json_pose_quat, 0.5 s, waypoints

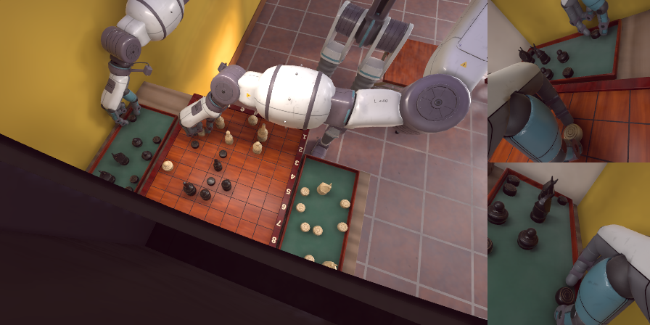R 708 -596 27, 1 0 -100, 99 -13 1, 19, tips 21 31 153, 22 86 155, 9 54 93. L 630 -322 51, 0 0 -100, -73 68 0, 11, tips 22 -35 153, 24 -79 155, 9 -54 86. Base. Camera 890 30 754, -31 -21 -93, -53 85 -1
{"right": {"position": [0.708, -0.596, 0.027], "rotation": [0.003, 0.751, 0.660, 0.006], "gripper": 0.019, "thumb": [0.021, 0.031, 0.153], "index": [0.022, 0.086, 0.155], "middle": [0.009, 0.054, 0.093]}, "left": {"position": [0.630, -0.322, 0.051], "rotation": [0.000, 0.400, -0.917, 0.002], "gripper": 0.011, "thumb": [0.022, -0.035, 0.153], "index": [0.024, -0.079, 0.155], "middle": [0.009, -0.054, 0.086]}, "base": [0.000, 0.000, 0.000]}

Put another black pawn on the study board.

{"right": {"position": [0.708, -0.596, 0.024], "rotation": [0.002, 0.747, 0.665, 0.006], "gripper": 0.001, "thumb": [0.021, 0.038, 0.154], "index": [0.023, 0.075, 0.155], "middle": [0.009, 0.055, 0.092]}, "left": {"position": [0.630, -0.323, 0.051], "rotation": [0.000, 0.408, -0.913, 0.002], "gripper": 0.014, "thumb": [0.022, -0.033, 0.154], "index": [0.024, -0.081, 0.155]}}
